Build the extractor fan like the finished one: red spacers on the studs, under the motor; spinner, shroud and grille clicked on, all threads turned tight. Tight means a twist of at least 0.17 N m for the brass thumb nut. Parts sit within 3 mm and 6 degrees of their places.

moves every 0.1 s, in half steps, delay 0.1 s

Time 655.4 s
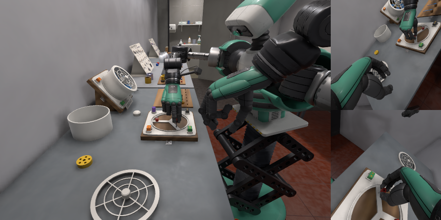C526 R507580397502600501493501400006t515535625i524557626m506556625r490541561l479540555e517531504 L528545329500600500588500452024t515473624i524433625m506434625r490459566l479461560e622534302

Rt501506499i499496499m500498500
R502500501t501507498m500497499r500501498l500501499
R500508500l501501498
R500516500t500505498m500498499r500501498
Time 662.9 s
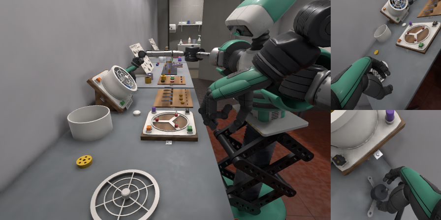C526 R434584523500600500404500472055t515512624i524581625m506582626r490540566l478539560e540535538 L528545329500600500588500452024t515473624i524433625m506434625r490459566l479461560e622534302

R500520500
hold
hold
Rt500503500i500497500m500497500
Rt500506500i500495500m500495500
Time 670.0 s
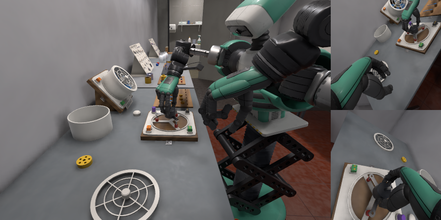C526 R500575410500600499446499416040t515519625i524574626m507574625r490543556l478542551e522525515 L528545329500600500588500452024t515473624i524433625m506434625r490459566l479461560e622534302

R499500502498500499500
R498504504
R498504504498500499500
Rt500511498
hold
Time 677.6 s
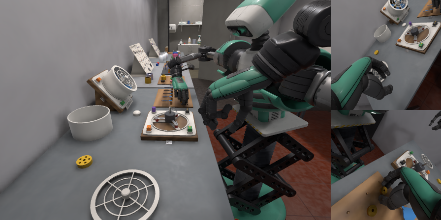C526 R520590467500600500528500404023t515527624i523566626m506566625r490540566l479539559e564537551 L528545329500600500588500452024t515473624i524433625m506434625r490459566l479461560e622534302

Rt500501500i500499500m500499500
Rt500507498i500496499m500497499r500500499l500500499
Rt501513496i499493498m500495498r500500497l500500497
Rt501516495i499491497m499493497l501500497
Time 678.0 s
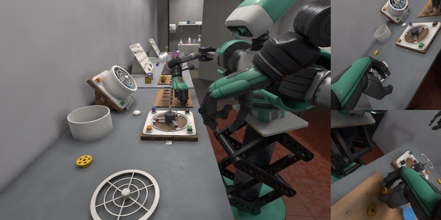C526 R520590467500600500528500404017t515531624i524562626m506562625r490540566l478539559e564537551 L528545329500600500588500452024t515473624i524433625m506434625r490459566l479461560e622534302

Rm499493497r500500497
R500490500t502515496i498491497m499492497r500500497l501501498
R500480500i498491497m500493497l501501498
R500474500r500500497l500500498
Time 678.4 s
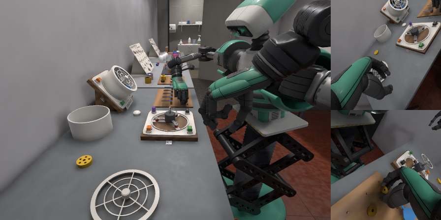C526 R520590467500600500528500404013t514533624i524561625m506561625r490540562l479540556e564537551 L528545329500600500588500452024t515473624i524433625m506434625r490459566l479461560e622534302

R502472501r500500497l500500498
R502470501t502513496m500495498l500500498
R500470500t502512496i499492497r500501497l500501498
R500480500t502511497i499493498m500496499l500501498
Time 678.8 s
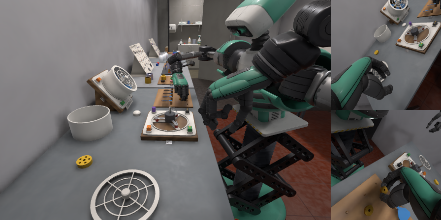C526 R520584467500600500528500404013t515533624i524561625m506560624r490540559l479540553e565536551 L528545329500600500588500452024t515473624i524433625m506434625r490459566l479461560e622534302

Rt502510497
Rr500501499l500501499
Rt502509497
R499498497t502508497i499494498m500497498r499502499
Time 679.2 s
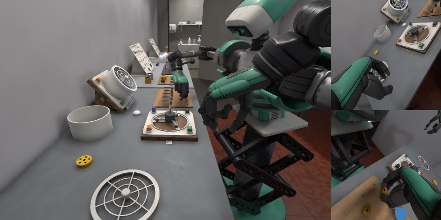C526 R520582467500600500528500404013t515532624i524561625m506561625r490541557l478541551e564536551 L528545329500600500588500452024t515473624i524433625m506434625r490459566l479461560e622534302

R497486486t502508498m500497499
R496476468500504500500t502510497e471490490
R489476442500508500500t502514496i498492498m500495498
R484484418500510500500t502515495i498491497m500494497
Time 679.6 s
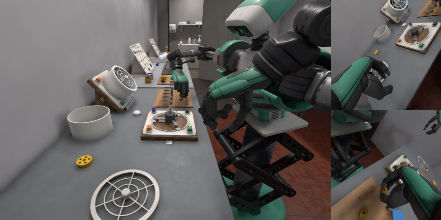C526 R519579464500600500527500404014t515532624i524561625m506561625r490542556l478542551e562535550 L528545329500600500588500452024t515473624i524433625m506434625r490459566l479461560e622534302

R483490404500512500500
R483490400500514500500t502514496m500494498
R481488399500514500500e419486445
R482488397499512502500
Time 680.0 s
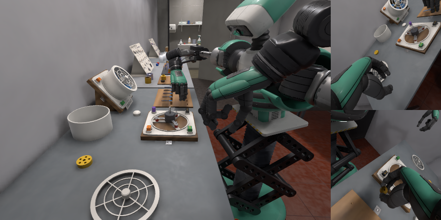C526 R516577445501600501519501402013t515533624i524561625m506560625r490543556l478542551e545534542 L528545329500600500588500452024t515473624i524433625m506434625r490459566l479461560e622534302

R482488397499512502500
R482488397497514501500t502512497i498493498m500496499
R481488399498514499500t502511497e439480421
R481488399498514499500t502509497m500497498
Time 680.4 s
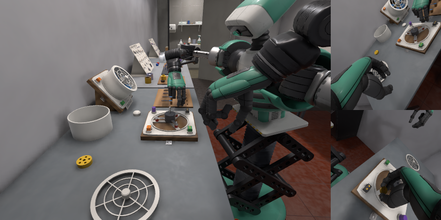C526 R511574424500600501510501400013t515532624i524561625m506560625r490543556l478542551e529531528 L528545329500600500588500452024t515473624i524433625m506434625r490459566l479461560e622534302

R482488402499514502500t502507498i499494498m500497498
R484492407499512502500t501506499i499495499m500498499
R487504427499510502500t501508498i499494498r500500501
R490516451t501511497i499493498m500497499e484494459
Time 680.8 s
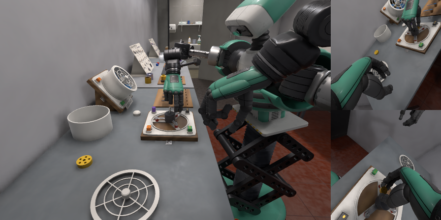C526 R508572404501600501500501400014t516531624i524561626m506560625r490543556l478542551e519527510 L528545329500600500588500452024t515473624i524433625m506434625r490459566l479461560e622534302

R495526476497504501500t501509497m500497499r500501500
R496526494t501508498i499494498m500498499
R499518502t501507498i499495498
hold
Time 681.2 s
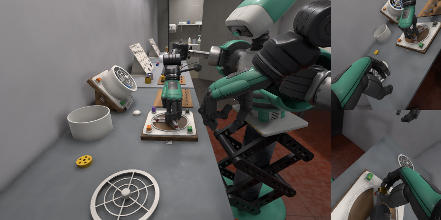C526 R506577397500600501497501400014t515532624i524561626m506560625r490543556l478542551e517527504 L528545329500600500588500452024t515473624i524433625m506434625r490459566l479461560e622534302

Rt501508498i499494498
Rt502511497i498493498m500496499
Rt502512496i498492497m500495498
R500504500i498492498
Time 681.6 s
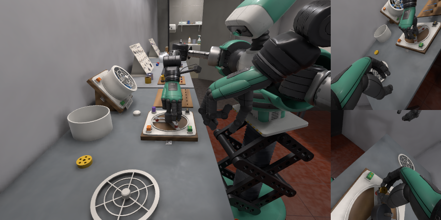C526 R506577397500600500497500400014t515532624i524561625m506560625r490543556l478542551e517528505 L528545329500600500588500452024t515473624i524433625m506434625r490459566l479461560e622534302

R503506499t502511497m500496499
R503506499t502512497
Rm500496498
Rt501511497i499493497r500500499
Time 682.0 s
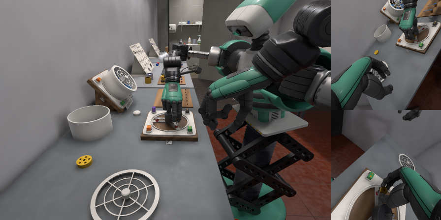C526 R506578397500600500497500400014t516532624i524561626m506560625r490543556l478542551e517528504 L528545329500600500588500452024t515473624i524433625m506434625r490459566l479461560e622534302

Rt501508498i499494498m500498499
Rt501506499i499495499m500499500
R499500502t501507498i499495498r500500501l501499501
R497502501i499494498m500498499
